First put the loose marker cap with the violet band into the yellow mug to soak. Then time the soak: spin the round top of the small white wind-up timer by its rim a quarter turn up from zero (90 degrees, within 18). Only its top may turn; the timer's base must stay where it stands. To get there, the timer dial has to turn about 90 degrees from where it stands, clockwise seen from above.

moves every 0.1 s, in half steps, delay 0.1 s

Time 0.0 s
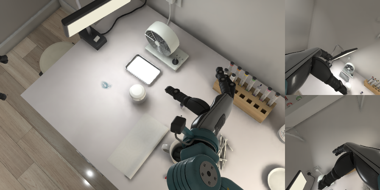C567 R515648320462538585592510537096t515488623i521606624m504606625e554673235 L390675339587548514519494402096t515512623i521394624m504394625e319710282

hold
R500502500 L500502500
Re501500502 Le498498491
Re504498502 L500502500e499494483
Re504498502 Le498490478
Re503500503 L500502500e499488477
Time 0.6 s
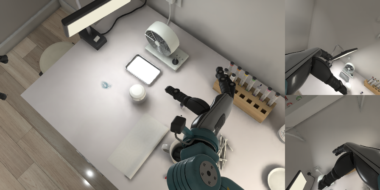C567 R515648320462538585592510537096t515488623i521606624m504606625e554673236 L390675339587548514519494402096t515512623i521394624m504394625e319710281

Re503500503 Le498488478
Re501498502 L500500500e498488481
R500498500e501498502 L499498498e500492487
L500498500
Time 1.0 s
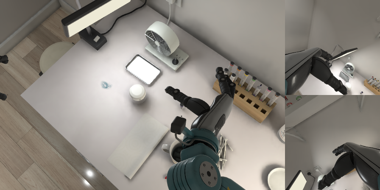C567 R515648320462538585592510537096t515488623i521606624m504606625e554673236 L391675339587548514519494402096t515512623i521394624m504394625e318707276

hold
L500502500
hold
hold
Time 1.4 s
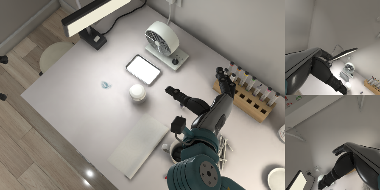C567 R515648320462538584592510537096t515488623i521606624m504606625e554673236 L390675339587548514519494402096t515512623i521394624m504394625e319707275

R502524512496492498500t500502501i500498501m500497500
R506554529492484496500t500508501i500492501m500492500e496568524
R510578544491480495500t500511501i500489501m500488500e488594530
R511590545489478493500t500512500i500487500m500488500e482602525
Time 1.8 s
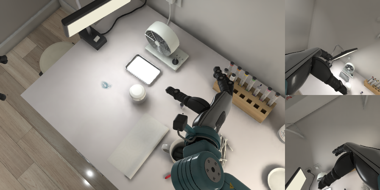C567 R515653323458541581590510542096t515491624i521602625m504603625e554680239 L390675339587548514519494402096t515512623i521394624m504394625e319707275

R509596542489476493500t500512500i500489500m500488500e477602513
R512600540489476493500t500512500i500489500m500488500e474592500
R512600537492476494500t500514500i500488500m500488500e474582490
R511600532495476494500t500502500i500499500m500499500
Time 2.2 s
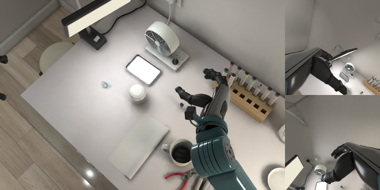C567 R517676333446550567581510558063t515508624i521585626m504586625e548705241 L390675339587548514519494402096t515512623i521394624m504394625e319707275

R511602530495478494500t500510500i500495500m500498500
R513602528495478494500t500501500i500498500m500498500
R512604527496480493500t500504500i500495500m500495500
R511604522499480493500t500501500i500497500m500495500
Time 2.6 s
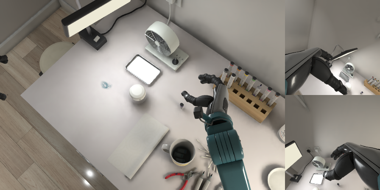C567 R519698339437555555570509571051t515515624i521580626m504582625e543717237 L390675339587548514519494402096t515512623i521394624m504394625e319707275

R509606521499480493500t500511499i500493499m500497499
R509606521499482493500t500501500i500499500m500498500
R507604518499484493500
R505604516499484493500
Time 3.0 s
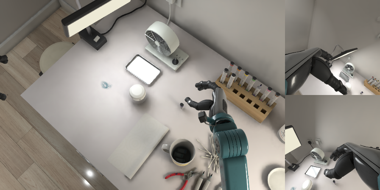C567 R521718343433558547561506579041t515521624i521575625m504578625e540723235 L390675339587548514519494402096t515512623i521394624m504394625e319707275

R506606513501484494500
R506604513501486494500
R505600512501488492500
R502590512501488492500
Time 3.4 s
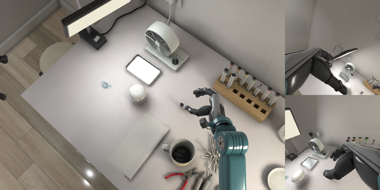C567 R522744346431561538550503586046t515517624i521577626m504578625e535728235 L390675339587548514519494402096t515512623i521394624m504394625e319707275

R501576507502490493500
R501560504501494494500
R500534503500496497500
hold
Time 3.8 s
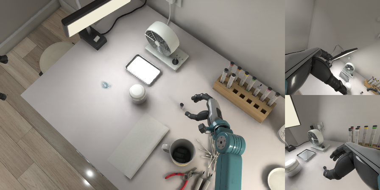C567 R522759347431564534545500589046t515517624i521577626m504578625e531731238 L390675339587548514519494402096t515512623i521394624m504394625e319707275

hold
hold
R489514509t500504500i500495500m500495500
R477528516502502499500
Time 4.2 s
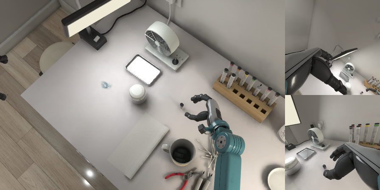C567 R522759347431564534544500590046t515517624i521577626m504577625e531732238 L390675339587548514519494402096t515512623i521394624m504394625e319707275

R470532520t500504500i500494500m500495500
R471530518t500504500i500494500m500495500
R476526515t500504500m500495500
R480520511t500504500
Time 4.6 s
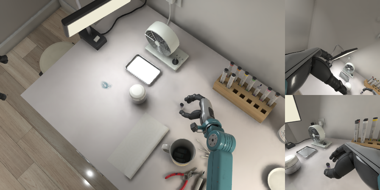C567 R517765351432564535545499589035t515521624i521571626m504572625e527734241 L390675339587548514519494402096t515512623i521394624m504394625e319707275

R489510506499500498500i500497500m500499500
Rt500510498i500493498m500496499
Rt500502500i500499500m500499500
Ri500502500
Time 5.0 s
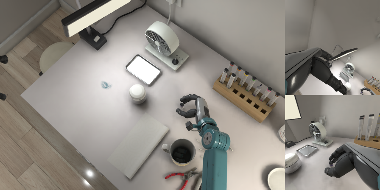C567 R514768352432565534545500589022t515528624i521564625m504567625e525735242 L390675339587548514519494402096t515512623i521394624m504394625e319707275

Rt500499501i500500501m500498501
R500502500t500503500i500496500m500495500
R499504498t500505500
R499504498t500505500i500495500m500494500
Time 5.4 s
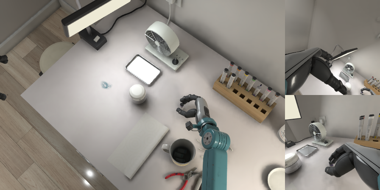C567 R514768352432565534545500589020t515529624i521563625m504564626e525735242 L390675339587548514519494402096t515512623i521394624m504394625e319707275

R500504500t500504500i500495500m500495500
R500504500t500504500i500495500m500495500
Rt500504500i500495500m500494500
Rt500504500i500495500m500495500
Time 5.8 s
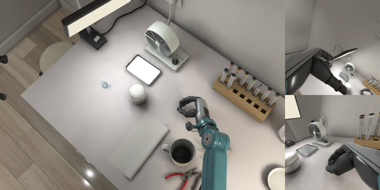C567 R514769352432565534545500589009t516534624i521558625m504558626e525736242 L390675339587548514519494402096t515512623i521394624m504394625e319707275

Rt500501500i500499500m500499500
R500502500t500506498i500497498m500499498
Rt501512496i499494497m500498498
R500498500t501514495i499492497m500496498
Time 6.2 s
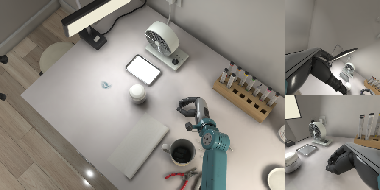C567 R514769352432565534545500589007t516534625i521556625m504556625e525736242 L390675339587548514519494402096t515512623i521394624m504394625e319707275

R499482498
R499464493500498500500t500509497i500494498m500495498
R499448477500494497500t499506498i500495498m500496498
R498440460499490496500
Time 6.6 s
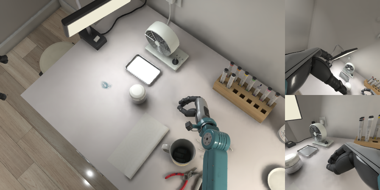C567 R514764351432565534544499590004t516537624i521555625m504556625e528734240 L390675339587548514519494402096t515512623i521394624m504394625e319707275

R495442440498484491500t499508498i499494498m501495498
R492444427498480488500t500510497
R491444420497480487500t500511497i500494498
R491442420495480488500
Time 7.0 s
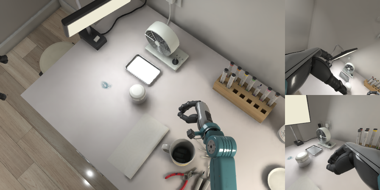C567 R513752337434570525533497594004t516537624i521554625m504556625e536727228 L390675339587548514519494402096t515512623i521394624m504394625e319707275

R491442420497482490500
R493448418497482490500m500494497
R491466417495482488500i499495499m500492497
R491484417494482487500
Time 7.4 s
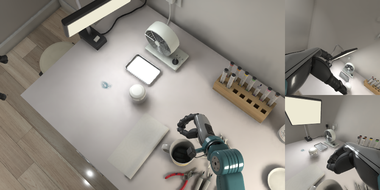C567 R511741319438577516521497598000t516539624i521552624m504557626e541721216 L390675339587548514519494402096t515512623i521394624m504394625e319707275

R493500428494484489500
R495510447494488492500t499510497m501491496
R497510471496494495500
R500504490t499508497i500498499
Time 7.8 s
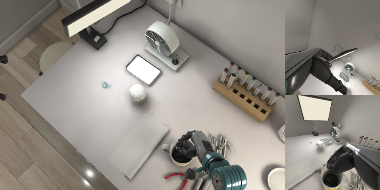C567 R510741306442581508512499599000t516539624i521550624m504556626e539720208 L390675339587548514519494402096t515512623i521394624m504394625e319707275

Rt499506498i500500499
hold
R500502500m500492496
R502516499t498506498i500499500
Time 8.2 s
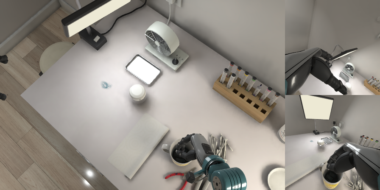C567 R510741305443582507511500599000t516539624i521551624m504556626e539720207 L390675339587548514519494402096t515512623i521394624m504394625e319707275

R502532499
R502542499
R502542499
R500534500
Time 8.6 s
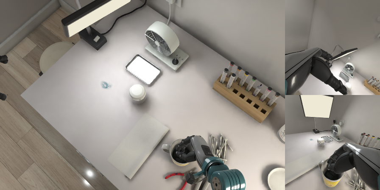C567 R510748305443582507511500599000t516539624i521551624m503556626e537722206 L390675339587548514519494402096t515512623i521394624m504394625e319707275

R500526500t498507498m501491496
R500514500
Rt498508497
Ri499498499
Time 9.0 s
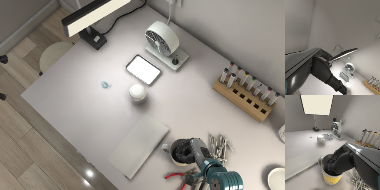C567 R510753305443582507511500599000t516539624i521551624m503555626e536723206 L390675339587548514519494402096t515512623i521394624m504394625e319707275

hold
Rt498506498m501493496
R500498500t499502500i501500500m501498499
R500496500t500499500i501501500m500501500
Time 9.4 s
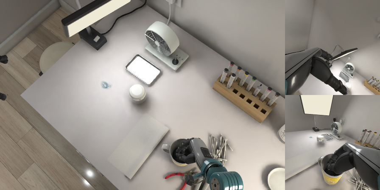C567 R510753305443582507511500599000t516539624i520551624m503556626e536723206 L390675339587548514519494402096t515512623i521394624m504394625e319707275

R500496500t500499500i501502500m500501500
Rt500498500i500503501m500501500
Rt500497500i500503501m500502500
Rt500494500i500508501m500507499
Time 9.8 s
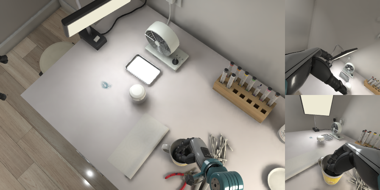C567 R510752305443582507511500599003t516537624i522553624m503558627e536723206 L390675339587548514519494402096t515512623i521394624m504394625e319707275

Rt499491500i500510500m500509499
Rt499494500i500509500m501506499
Ri500506500
hold
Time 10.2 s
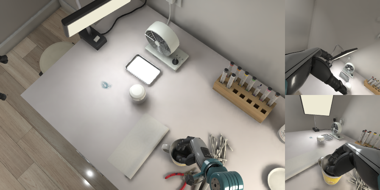C567 R510752305443582507511500599020t516529624i521562625m503566625e536723206 L390675339587548514519494402096t515512623i521394624m504394625e319707275

Rt500499500
hold
R500496500
R500472500
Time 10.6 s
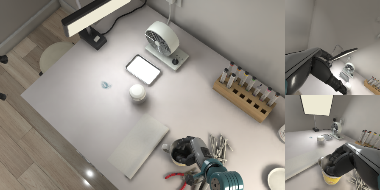C567 R510752305443582507511500599022t515529624i522565625m504566625e536723206 L390675339587548514519494402096t515512623i521394624m504394625e319707275

R498448507
R486444530501502504500
R473456558504506507500
R465478580506510508500
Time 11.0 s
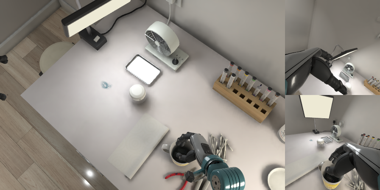C567 R509744307442581507512500599022t515528624i522565625m504566625e539721209 L390675339587548514519494402096t515512623i521394624m504394625e319707275

R461500591508512509500
R458522594505512509500
R457536592502512509500
R457538592502512509500
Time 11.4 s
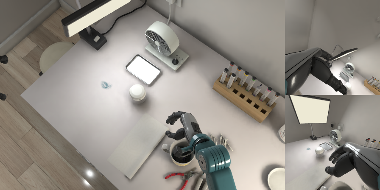C567 R501743326438577514519497598022t515528624i522565625m504566625e541722225 L390675339587548514519494402096t515512623i521394624m504394625e319707275

R455534594502514509500
R455528596501514507500
R454524595499514506500
R456522582498512504500
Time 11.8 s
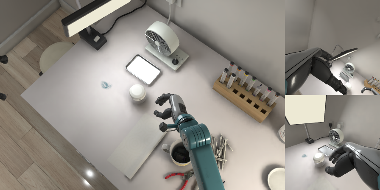C567 R491749346435573520528499596022t515528624i522565625m504566625e532730243 L390675339587548514519494402096t515512623i521394624m504394625e319707275

R462520567498508501500
R476512537500506500500
R490506513
hold
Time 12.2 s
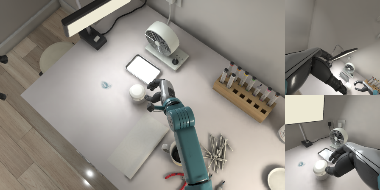C567 R484753360435572523534500594022t515528624i522565625m504566625e522733256 L390675339587548514519494402096t515512623i521394624m504394625e319707275

R500502500500500500500
hold
Ri500501500
Rt499496501i499506502m500496498
Rt500484503i498519503m501484486
Rt500470501i496528501m501479469
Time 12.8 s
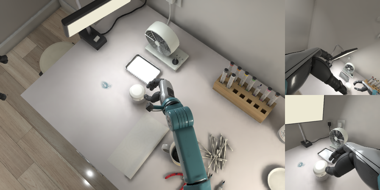C567 R484753360435572524535500594023t515528624i521567625m504565625e521733256 L390675339587548514519494402096t515512623i521394624m504394625e319707275

Rt501466499i495533497m502482459
Rt500474497i496523496m501492467
Rt500486497m501499480
hold
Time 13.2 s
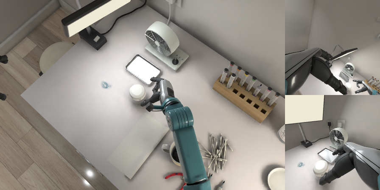C567 R484753360435572524535500594067t515491624i516604624m506542580e521733256 L390675339587548514519494402096t515512623i521394624m504394625e319707275

Rm500501496
R498502501t500506501i499497501
R488516505t500511501i499492501
R475532510t500512501i500488501
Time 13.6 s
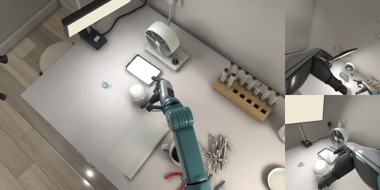C567 R484754361435572524535500594067t515492624i515604624m506544575e520734256 L390675339587548514519494402096t515512623i521394624m504394625e319707275

R466540512501500502500t500505500i500494500
R465538514t500504500i500495500
R470528511t500503500i500497500
R475520507t500508501i500492501m500500498
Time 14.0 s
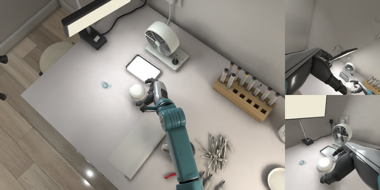C567 R478761363435572524534500594054t515500624i515594625m506544574e516736257 L390675339587548514519494402096t515512623i521394624m504394625e319707275

R485510504t500503500i500497500m500500499
Rt500499500i500501500m500500501
Ri500503500m500500501
Ri500502500
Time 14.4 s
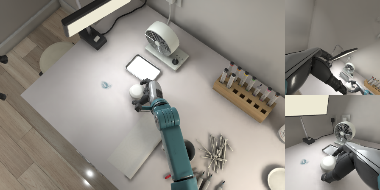C567 R474763364435572524535500594048t516504625i515590625m506544574e513737259 L390675339587548514519494402096t515512623i521394624m504394625e319707275

Rt500502500i500497500
Rt500508500i500491500
Rt500511500i500489500
Rt500510500i500489500
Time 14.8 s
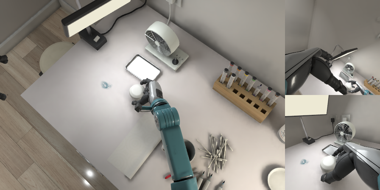C567 R474763364435572524535500594046t516505625i515588626m506544574e513737258 L390675339587548514519494402096t515512623i521394624m504394625e319707275

Rt499498500i500500499
Rt500503500i501495500m500500499
Rt500510499i501489499m500500497
Rt501514499i501485499
R500502500m500500497
R502508499t501517498i501483498m500500497
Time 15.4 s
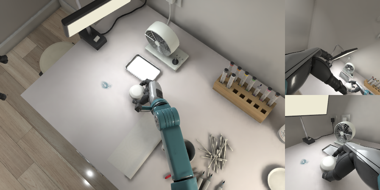C567 R474763364435572524535500594037t515511625i515582625m506544572e513737258 L390675339587548514519494402096t515512623i521394624m504394625e319707275

R502514499500504500500m500500497
R500514497499512498500m500500497
R499512496497522500500t499517498m500500497
R498510494497532500500
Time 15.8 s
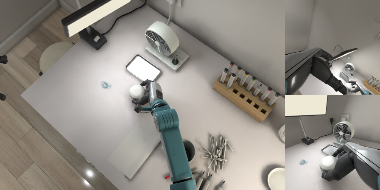C567 R474764364436571527538499592037t517511625i516581625m506544568e512738257 L390675339587548514519494402096t515512623i521394624m504394625e319707275

R496510495497536500500t498517498m500500497
R496510495499538498500
R495510494499540498500m500500497
R495510494497540500500
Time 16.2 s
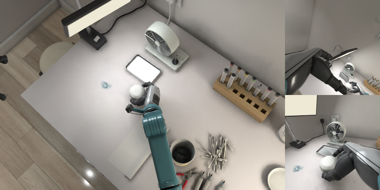C567 R474764364445571544562499578037t517510624i516581625m506544565e498746252 L390675339587548514519494402096t515512623i521394624m504394625e319707275

R495510494497538500500e452512495
R495512494497538500500t498517498m500501499e474504500
R493512495497540500500e481500508
R493510495497540500500e480498514
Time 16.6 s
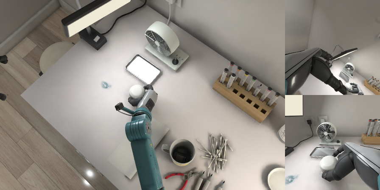C567 R474764363459571557581500558037t517511624i516581625m506544563e490748252 L390675339587548514519494402096t515512623i521394624m504394625e319707275

R492510496497538500500e482496520
R493510498497538500500e485492525
R493510498497538500500e486488530
R493512498497538500500e481486534
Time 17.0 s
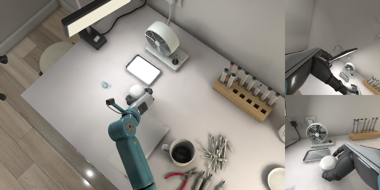C567 R473764363474572565593500536037t516511624i516581625m506545563e488747256 L390675339587548514519494402096t515512623i521394624m504394625e319707275

R493512498497540500500e475484536
R492510499497540500500e473482540
R492510499497538500500e475478542
R493510501498538501500e465476539
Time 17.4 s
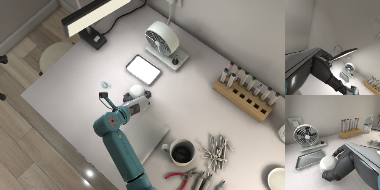C567 R473764363494572569600500509037t516511624i516581625m506545563e483743264 L390675339587548514519494402096t515512623i521394624m504394625e319707275

R493510501498538501500e451476535
R493510501497538500500e445474534
R493510501497538500500e452466539
R493510501498534501500e466462543
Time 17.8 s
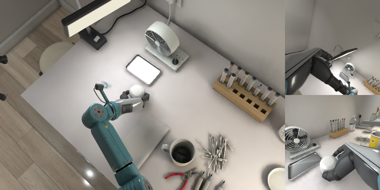C567 R472764363515572568598500478037t516511624i516582625m506545563e472736273 L390675339587548514519494402096t515512623i521394624m504394625e319707275

R494510502498528501500e472462538
R496510501498518501500e482476525
hold
R500510500
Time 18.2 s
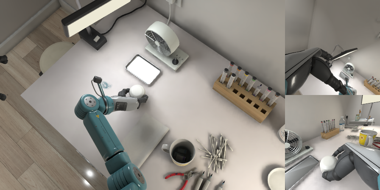C567 R472764363527571565592500462037t516512624i516582625m506545563e469731279 L390675339587548514519494402096t515512623i521394624m504394625e319707275

L501500502
Rt498512499i501487499
R500506500t499504500i500496500
R500502500t500499500i500501500
R500500500t500499500i500501500
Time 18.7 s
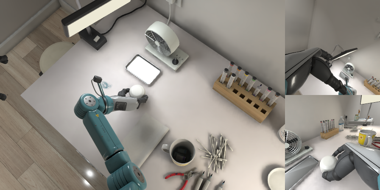C567 R472764363527572564592500462039t516511624i516583625m506545563e469731279 L391675339587548514519494402096t515512623i521394624m504394625e319707276

R499496498t500498500i500501500e505496503
R494484487t500498500i500502500e509502498
R488468473t500494500i500505500m500500502e510510490
R483454460t499489500i499511500m500499506e510518484
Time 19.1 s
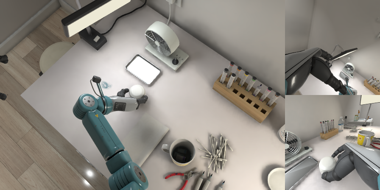C567 R471761361526572564592501462042t516509624i516585625m506545563e470731279 L391675339587548514519494402096t515512623i521394624m504394625e319707275

R479444452t499489500i499511500m500498507e498520478
R476438445m500499507e463528461
R476434442m500500506e433528446
R480442447e431518450
